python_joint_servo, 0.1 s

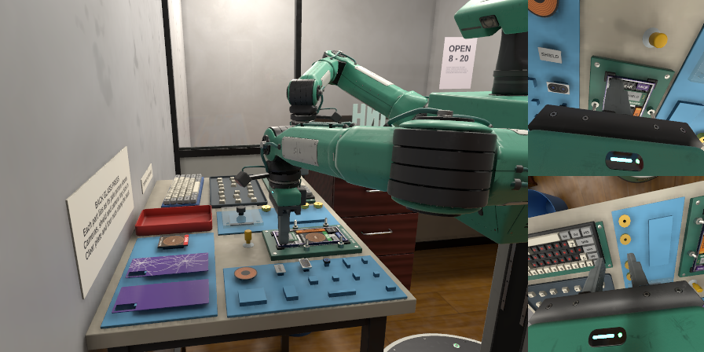R joints 132 51 -123 124 -68 78 -118, 458 -236 117, 0 0 -100, -2 100 0, 36. L joints 98 21 -98 98 97 -84 -103, 558 19 31, 1 0 -100, 2 -100 0, 0. Torso joints 464. Base. Camera 692 735 377, -12 -95 -27, -99 13 -1
right.servo_j([2.305, 0.893, -2.141, 2.160, -1.183, 1.365, -2.065])
right.gripper.move(0.036)
left.servo_j([1.715, 0.360, -1.711, 1.704, 1.687, -1.461, -1.793])
left.gripper.move(0.000)
torso.move(0.464)
base.move(0.000, 0.000, 0.000)

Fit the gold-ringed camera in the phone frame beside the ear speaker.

right.servo_j([2.308, 0.893, -2.139, 2.159, -1.180, 1.368, -2.066])
left.servo_j([1.715, 0.359, -1.708, 1.705, 1.693, -1.469, -1.792])
torso.move(0.463)
